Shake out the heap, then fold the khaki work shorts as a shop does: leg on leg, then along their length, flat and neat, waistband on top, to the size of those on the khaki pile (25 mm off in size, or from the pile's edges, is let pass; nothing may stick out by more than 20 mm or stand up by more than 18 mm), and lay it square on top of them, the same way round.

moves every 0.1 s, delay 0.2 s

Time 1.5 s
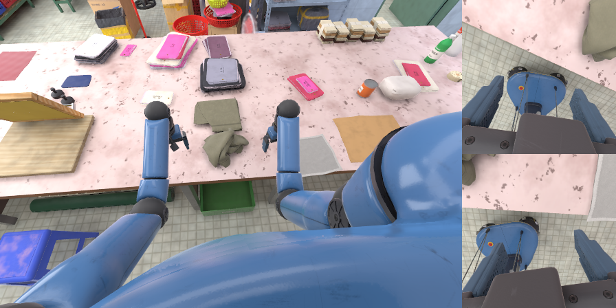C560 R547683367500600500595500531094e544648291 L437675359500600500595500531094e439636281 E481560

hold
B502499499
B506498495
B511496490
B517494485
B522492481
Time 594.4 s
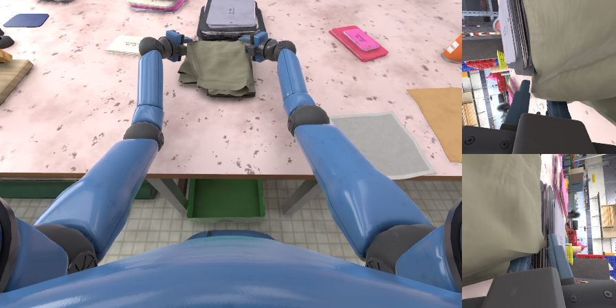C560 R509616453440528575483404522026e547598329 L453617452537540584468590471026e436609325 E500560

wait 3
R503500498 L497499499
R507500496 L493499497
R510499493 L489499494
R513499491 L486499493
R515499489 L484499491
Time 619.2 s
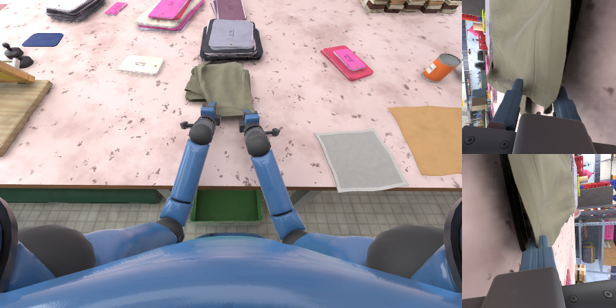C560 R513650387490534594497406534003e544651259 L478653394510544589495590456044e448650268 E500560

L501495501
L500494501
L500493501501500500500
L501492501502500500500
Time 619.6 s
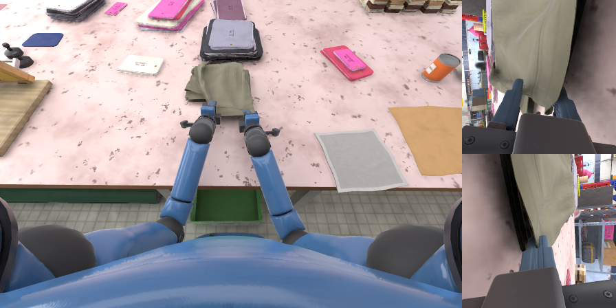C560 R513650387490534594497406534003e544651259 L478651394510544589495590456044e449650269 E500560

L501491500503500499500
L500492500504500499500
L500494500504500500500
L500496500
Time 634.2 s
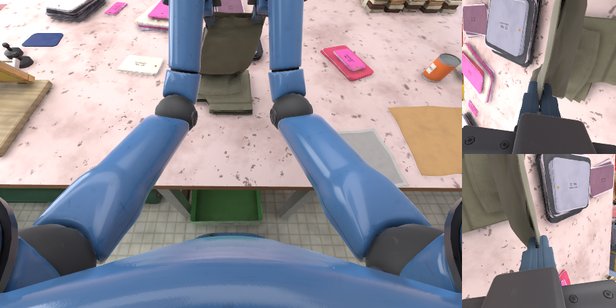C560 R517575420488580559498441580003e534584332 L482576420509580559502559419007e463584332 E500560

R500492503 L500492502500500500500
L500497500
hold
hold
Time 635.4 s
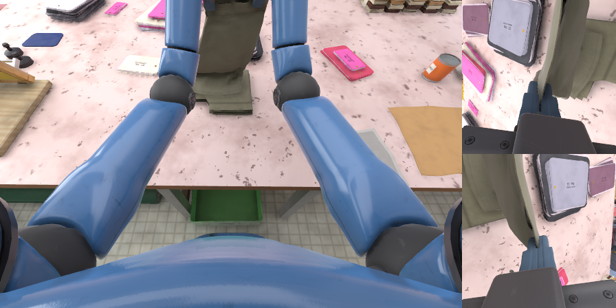C560 R517569423488582557498443582003e534578334 L482570422509581557502557418007e463579333 E500560

hold
L500498499
R500497499 L500496499
R500492499e501493500 L500491499e499491501
R500485499e501487500 L500485499e499485500
R500480499e501481500 L500480499e499480500
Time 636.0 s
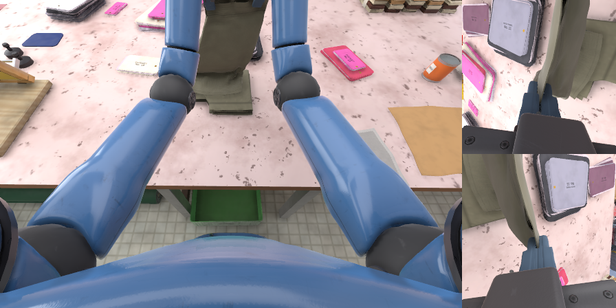C560 R517569422488582557498443582003e534577334 L482570422509581557502557418007e463577333 E500560

R500476499e501477500 L500476499e499476501
R500471499e501473501 L500471499e500472501
R501474499e501476501 L500475499e499475501
R500479499e501480500 L500479499e499479500
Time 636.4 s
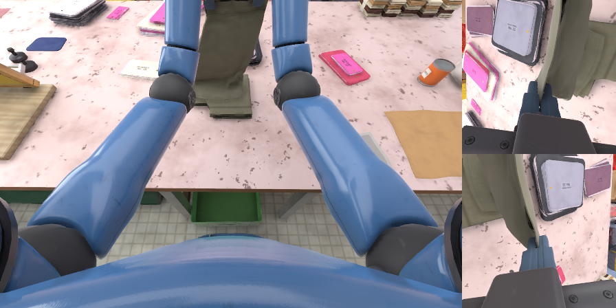C560 R517568423488582557498443582003e534575334 L482569422509581557502557418007e463576334 E500560

R500479500e501480500 L500478499e499478500
R500477500e501478500 L500477499e499477500
R500476499e501478500 L500477499e499477500
R500478499e501479500 L500478499e499478500
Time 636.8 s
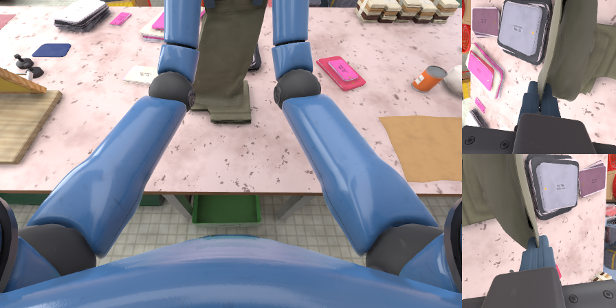C560 R517567423488582557498443582003e534575334 L482568422509581557502557418007e463576334 E500560

R500478499e501479500 L500477499e499478500
R500478499e501480500 L500478499e499478500
R500478499e501479500 L500478499e499478500
R500477499e501478500 L500477499e499477500
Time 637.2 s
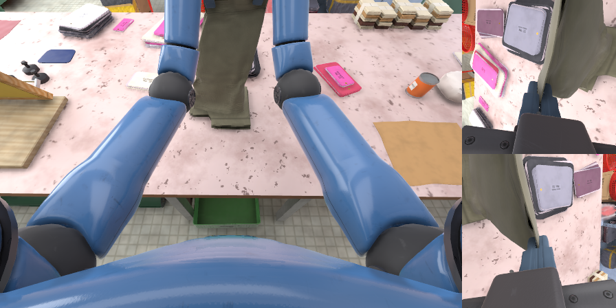C560 R517567423488582557498443582003e534575334 L482569422509581557502557418007e463576334 E500560

R500478499e501480500 L500478499e499478500
R500483499e501484499 L500482499e499482500
R500490499e501490499 L500489499e499488499
R500495500
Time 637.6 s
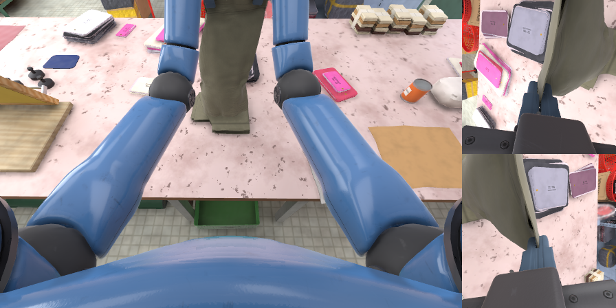C560 R517568423488581557498443582003e534576334 L482569422509581557502557418007e463577334 E500560

hold
L500498500
hold
hold
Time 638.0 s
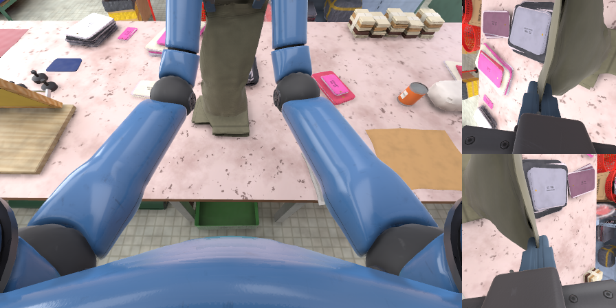C560 R517570423488582557498443582003e534578334 L482571422509581557502557418007e463579333 E500560

hold
hold
E500497
E500481
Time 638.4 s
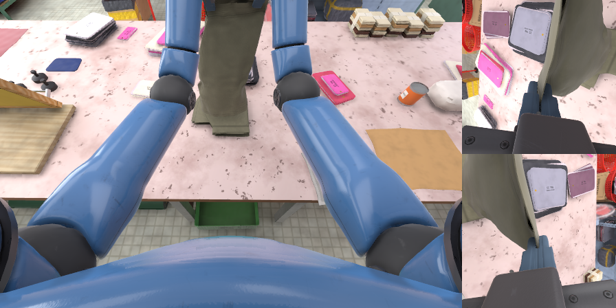C560 R517569423488582557498443582003e534578334 L482571422509581557502557418007e463579333 E500560

E500461
E500452
E500462
hold
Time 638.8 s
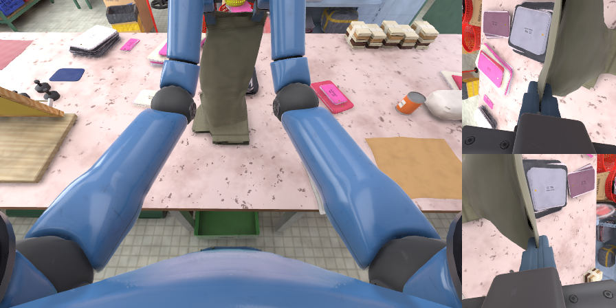C555 R518571421488582557498443582003e534580332 L482572421509581557502557418007e463581332 E500555

hold
hold
hold
hold
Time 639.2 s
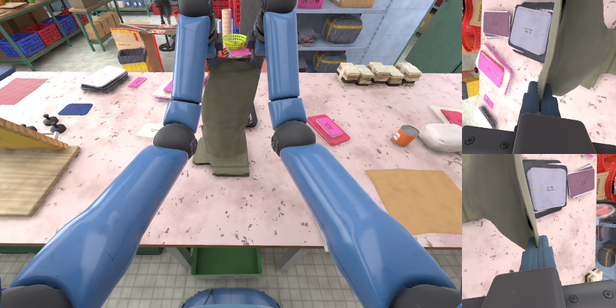C549 R518573420488582557498443582003e534581331 L483574419509581557502557418007e463582331 E500549

hold
hold
hold
hold
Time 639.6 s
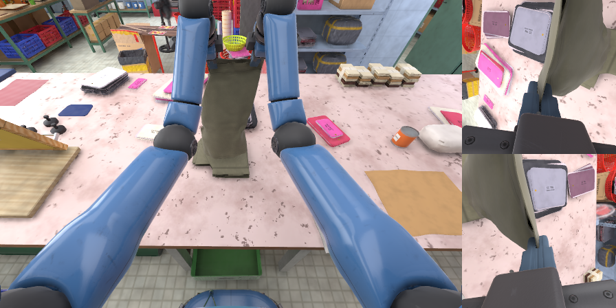C549 R518573420488582557498443582003e534581331 L483574419509581557502557418007e463582331 E500549

hold
hold
hold
hold
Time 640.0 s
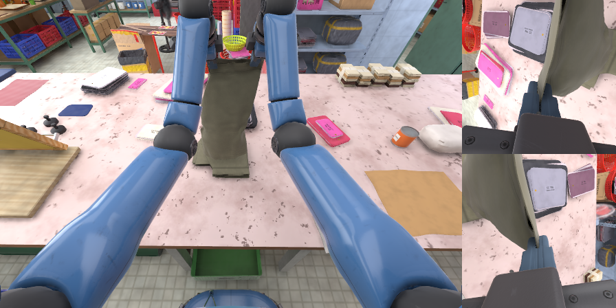C549 R518573420488582557498443582003e534581331 L483574419509581557502557418007e463582331 E500549

hold
hold
hold
hold
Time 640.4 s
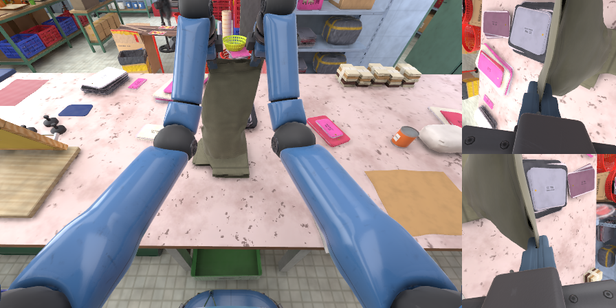C549 R518573420488582557498443582003e534581331 L483574419509581557502557418007e463582331 E500549

hold
hold
hold
hold
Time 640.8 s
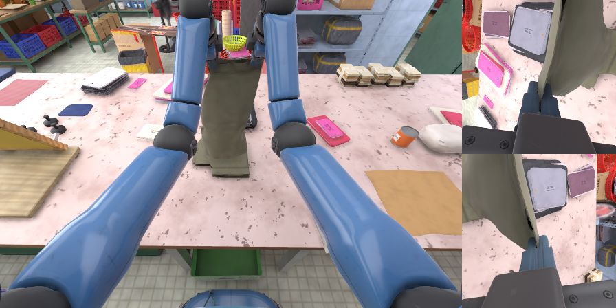C549 R518573420488582557498443582003e534581331 L483574419509581557502557418007e463582331 E500549

hold
R500499503501500500500 L500499504
R501500508502500500500 L500499509502500500500
R502500514503500500500 L501499515503501500500
R502499519505501501500 L502500521504501500500
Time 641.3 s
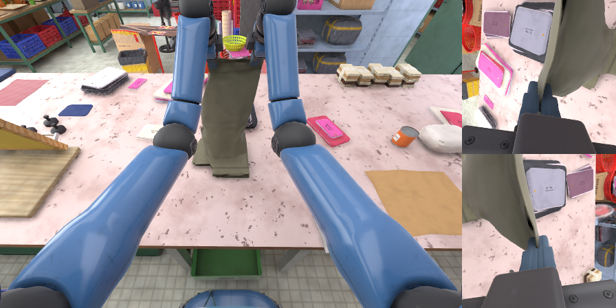C549 R518573422488581558498442581003e534581331 L483574422509581558502558419007e463581331 E500549

R502500522506502501500 L502500524506501500500
R502501523506502500500 L502500525506501500500
R503501522506501500500 L503500524506501500500
R503502520506501500500 L503501522507502500500
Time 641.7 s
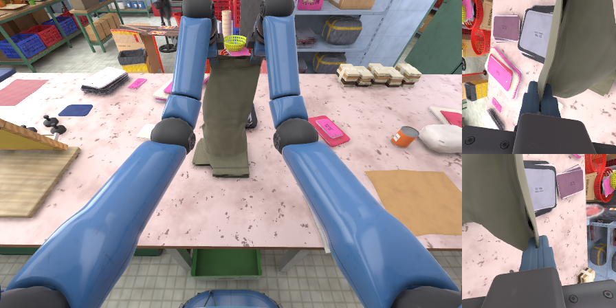C549 R519574431489576564500436577003e535578331 L484575432510577563500563423007e463577332 E500549

R504508520505501500500 L504508521506501500500
R504514519504500500500 L504513519504500499500
R503519512503500500500 L504518512503500500500
R502523504502500500500 L502522504502500500500
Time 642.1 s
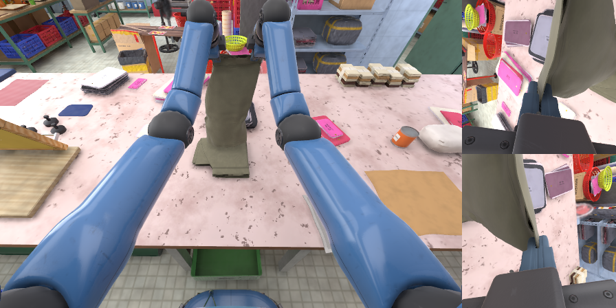C549 R521578441490571569500430572003e536576332 L486579442511572569500569428007e462573332 E500549

R500525498 L501525498
R499525494 L500524494501500500500
R499523492 L500523492
R500521491501500500500 L500521491
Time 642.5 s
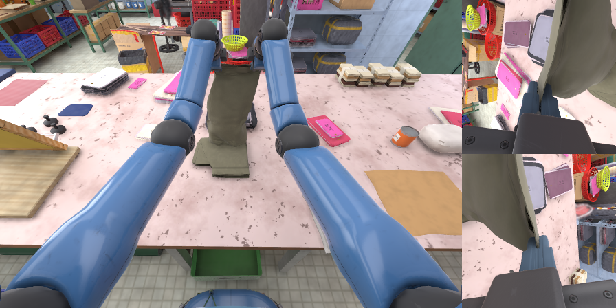C549 R521589441490570570500429571003e537586330 L486590442511571570500570429007e462583331 E500549

R500520489 L500519489
R500519487 L501519487501500500500
R501518485 L501519484
R501518482 L500518482
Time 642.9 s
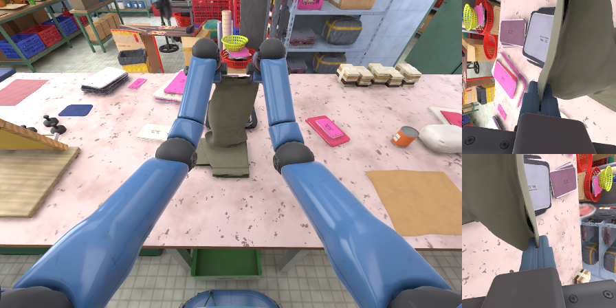C549 R521598436490570571500429570003e537598326 L486599438511570570500571429007e462595327 E500549

R500517480 L500516480
R500516478501500500500 L501516478
R501515476 L501515476
R501514475 L501513474501500500500
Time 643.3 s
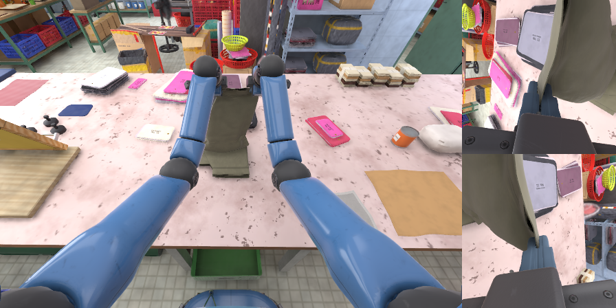C549 R521606428490569571500428570003e537610320 L486607429511570571500571430007e462608322 E500549

R501511475 L501511475
R501509477 L500509478
R500506483 L500506482
R500504488 L501503487
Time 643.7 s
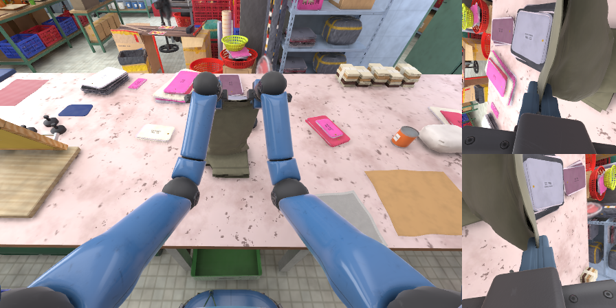C549 R521612417490569572500428569003e537621313 L486612419511569571500572430007e462619315 E500549

R500502494 L500501494
R500501498 L500500499
hold
hold
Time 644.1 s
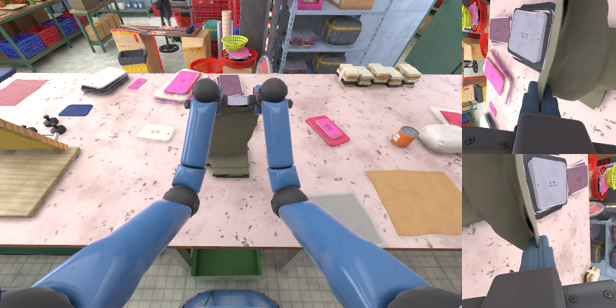C549 R521613414490569571500428570003e537623311 L486614415511569571500572430007e462621313 E500549

R500499500501500500500
hold
R500499499
L500499499
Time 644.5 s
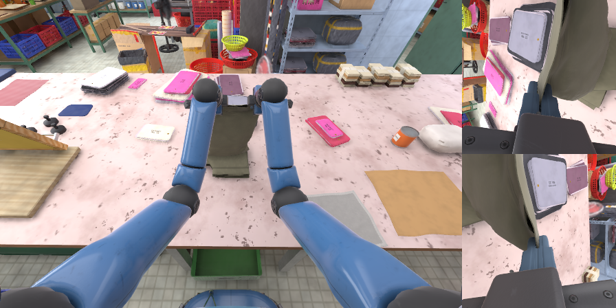C549 R521613414490569572500428569003e537623311 L486614415511569571500572430007e462621313 E500549

hold
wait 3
R500502496 L500502496
R500505492 L500505491501500500500
R500510487 L501510486
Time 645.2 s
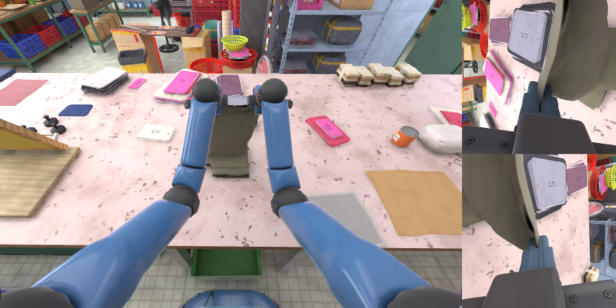C549 R521613413490569572500428569003e537624311 L486614415511569571500572430007e462622312 E500549

R501514482501500500500 L501513483
R501517479 L500516479501500500500
R501519477 L500519477
R500520476501500500500 L500520476
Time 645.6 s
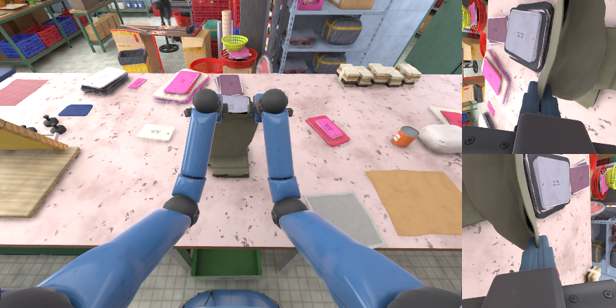C549 R521619406490568572500427569003e538631304 L487620408512569572500572431007e461629306 E500549

R500520477 L500520476501500500500
R501521477 L501520477
R501521477501500500500 L501520477
R500521477 L501521477501500500500
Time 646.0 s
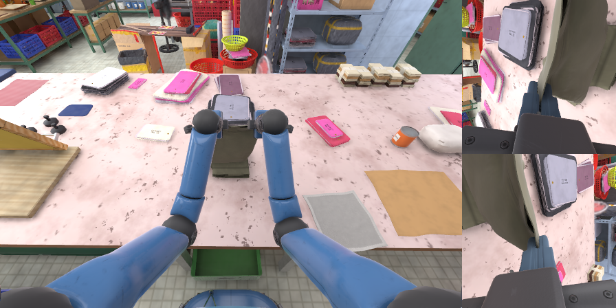C549 R522629396490568573500427568003e539640293 L487629397512568573500573432007e459639295 E500549

R500521478 L501521477
R501521478 L500521478
R501521478501500500500 L500521478501500500500
R500522478 L501521478
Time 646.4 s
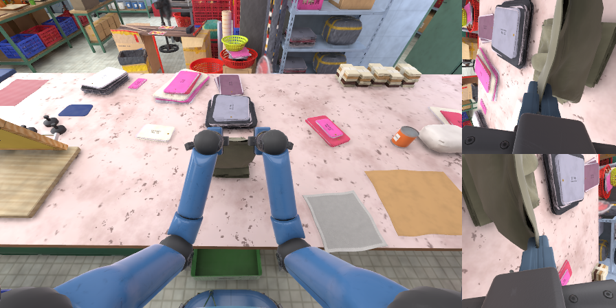C549 R522638386490567574500426567003e541647281 L487639387512567573500574432007e456646283 E500549

R500522478501500500500 L501522478501500500500
R501522478502500500500 L501522478
R501522479 L500522479502500500500
R500522479501500500500 L500522479
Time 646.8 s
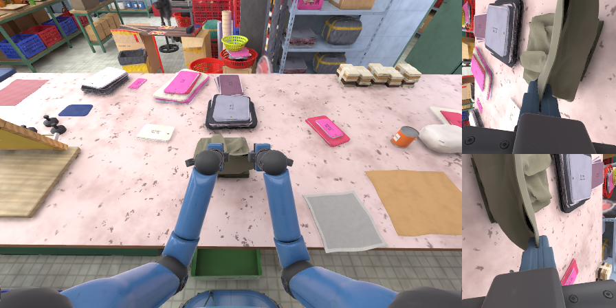C549 R522648377490565575500425566003e543653267 L487649378512566574500575433007e453651271 E500549

R500523480502500500500 L501522479502500500500
R501523480 L501522480
R501523479502500500500 L500523480501500500500
R500523480 L501523479502500500500
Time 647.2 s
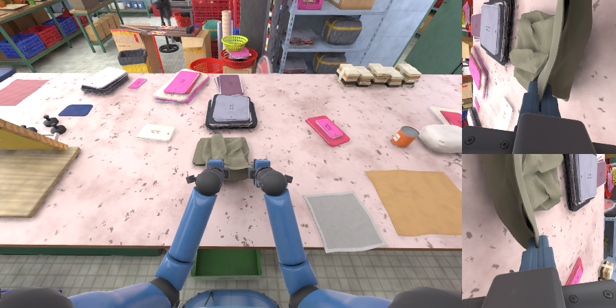C549 R522657369490564576500423564003e546655256 L487658370511564576500576435007e450654262 E500549

R500523480501500500500 L501523479
R501523480501500500500 L500523480501501500500
R501523480502500500500 L500523480501501500500
R500523479502500500500 L501523479502500500500
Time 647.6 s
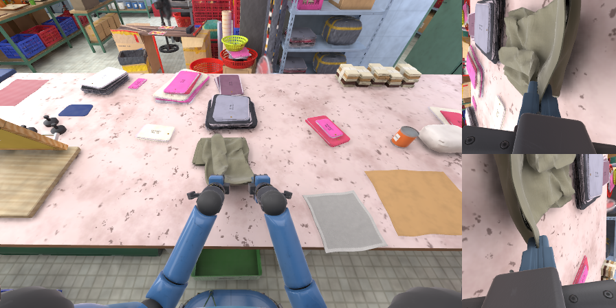C549 R522669359490562577501422563003e550656240 L487669360512563577500578437007e443656247 E500549

R500523479 L501522479
R501523480502500500500 L500522479502500500500
R500523480 L500523479
R500523479502500500500 L501523479502500500500
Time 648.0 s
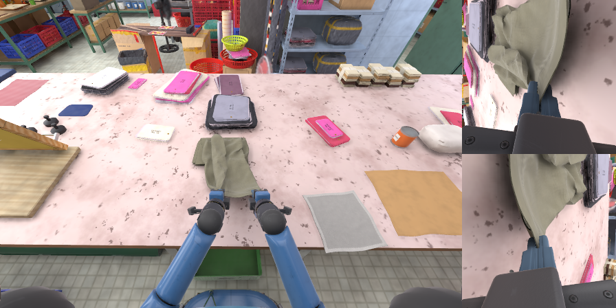C549 R522679350490560579501420561003e554655228 L487680350511561579500579439007e437656238 E500549

R501522479 L501522480
R501523479501500500500 L501522480501501500500
R500523480501500500500 L500522480501501500500
R500520482502500500500 L500520481502500500500
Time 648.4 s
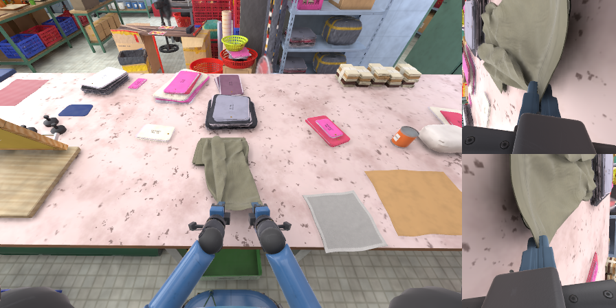C549 R522690340490559580500419559003e559653219 L487690341512559580500580441007e431655231 E500549

R500517484 L501517483
R500513488501500500500 L500513487
R500508492 L500509492
R501505495 L500505496
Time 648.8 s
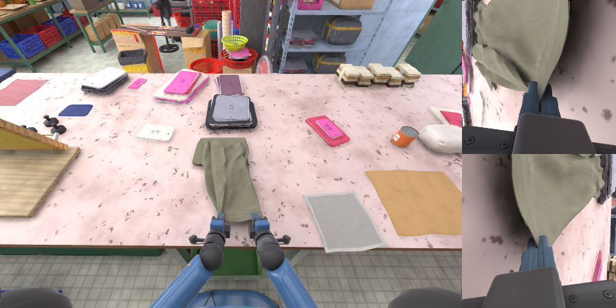C549 R522697333490557582500418557003e563651215 L487698334512557581500582442007e427654228 E500549

R500501499
hold
L500499500501500500500
hold
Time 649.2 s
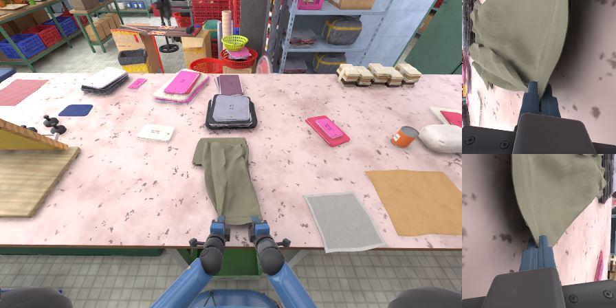C549 R522699332490557582500418557003e563651214 L487699333512558581500581442007e426653228 E500549

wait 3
R500500500
hold
R501500501
hold
R500500500
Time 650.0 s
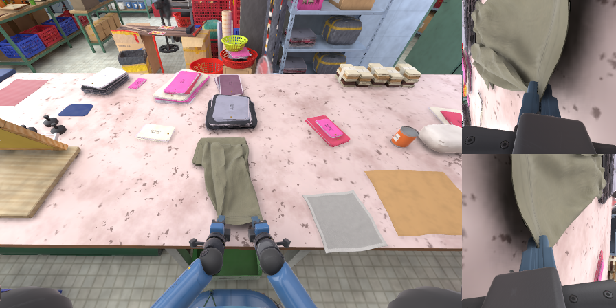C549 R522699333490557582500418557003e563651214 L487699333512557581500582443007e426653228 E500549

hold
E500508
E500529
E500552
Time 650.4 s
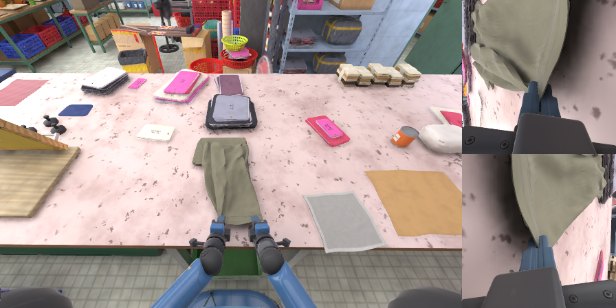C549 R522699333490557582500418557003e563651215 L487699333512557581500582443007e426653228 E500549

E500562
E500549
hold
hold
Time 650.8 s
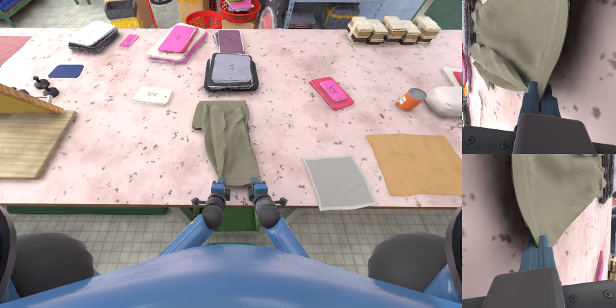C562 R521695336489557582500418557003e563647218 L487695337511557581500582443007e426649231 E500562

hold
hold
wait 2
R500501499 L499501498
R499503498 L499503497
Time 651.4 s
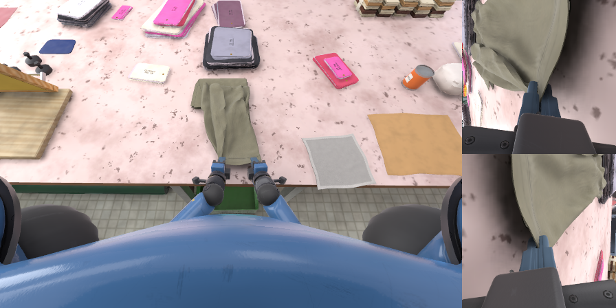C564 R521694337489557581500418557003e563646219 L487694337511557581500582443007e426649232 E500564

R498505496 L498505496499500500500
R497506495 L498506496
R497507495499500500500 L498507495
R498507496 L498507495499500500500
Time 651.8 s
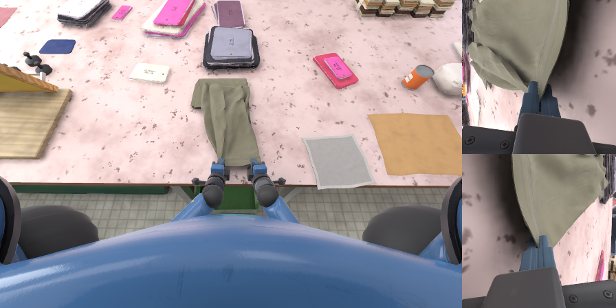C564 R521696335489557582500418557003e565646219 L486696336511558581500581442007e426649231 E500564

R498505497 L498505496
R498503497 L498503497
R499502498
hold
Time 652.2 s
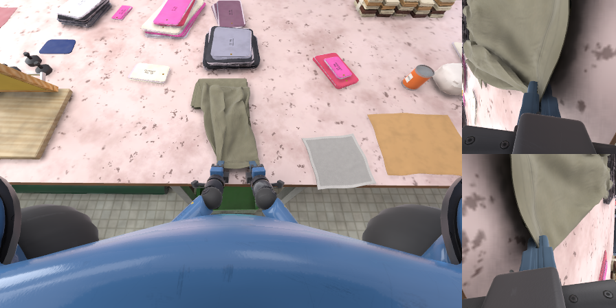C564 R520699334489558581500419558003e565646219 L485699334511559580500581441007e425648230 E500564

hold
hold
R500499500499500500517 L500499499500500500513
R500498500
R500497500 L500498500
